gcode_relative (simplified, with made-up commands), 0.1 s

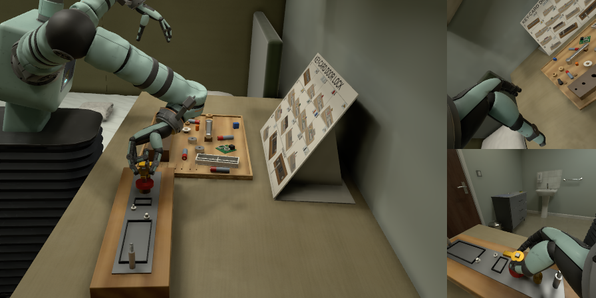R 371 -530 916, -1 -73 -69, -100 4 -2, 10, tips 13 24 104, 13 55 105, 5 36 55. L 383 132 1068, 0 0 -100, -100 0 0, 81, tips 13 10 103, 18 -89 104, 3 -90 105. Base. Camera 411 -1320 1327, 14 90 -41, 99 -13 5

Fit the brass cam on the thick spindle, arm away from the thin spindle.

T1 G91 G1 X0.2 Y-0.5 Z-4.7 A0.7 B-0.2 C0.0 S0.0
